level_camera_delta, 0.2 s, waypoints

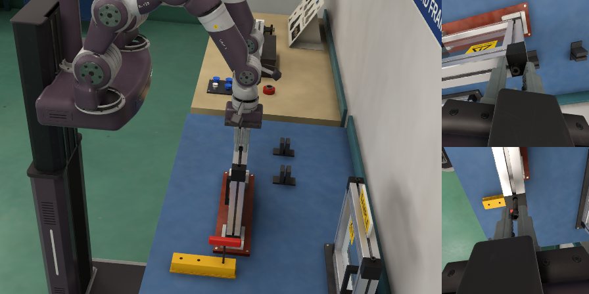R 102 833 1262, 1 100 1, 100 0 -8, 11. L 129 881 1560, 0 100 0, 47 0 88, 26. Base. Camera 1191, 3 55 83, 100 -6 0

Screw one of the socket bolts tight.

R500506499500500500489 B500500500
